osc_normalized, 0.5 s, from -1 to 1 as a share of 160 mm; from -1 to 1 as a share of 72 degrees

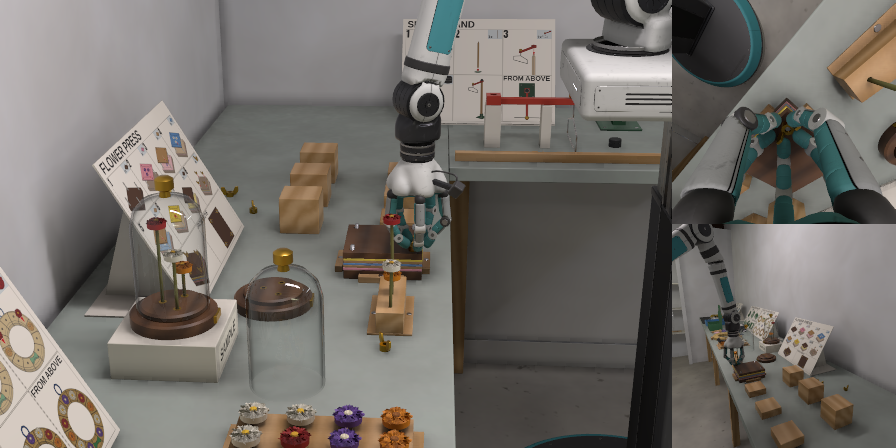R 433 189 73, 0 0 -100, 98 -18 0, 22, tips 0 -19 147, 19 -7 147, 11 15 146, -11 15 147, -18 -6 146. Base. Camera 410 1856 730, 9 -93 -35, -100 -9 -1

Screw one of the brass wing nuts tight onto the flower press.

[-0.009, 0.020, 0.001, 0.005, -0.002, -0.463, 0.72, 0.000, 0.000, 0.000, 0.001, 0.008, -0.005, 0.000, 0.000, 0.000, 0.000, 0.000, 0.000, 0.000, 0.000, 0.000, 0.000, 0.000, 0.000]
